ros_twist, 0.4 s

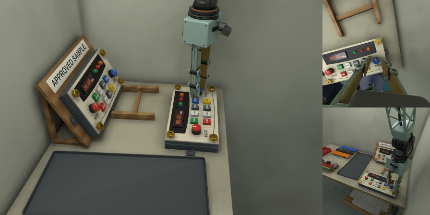R 690 -273 69, 0 0 -100, -38 -92 0, 46. Base. Camera 706 673 604, 10 -83 -56, -99 -12 0

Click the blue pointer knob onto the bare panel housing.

twist: {linear: {x: -0.002, y: 0.007, z: 0.065}, angular: {x: 0.00, y: 0.00, z: 0.00}}
gripper: {position: 0.046}
cmd_vel: {linear: {x: 0.000, y: 0.000}, angular: {z: 0.000}}
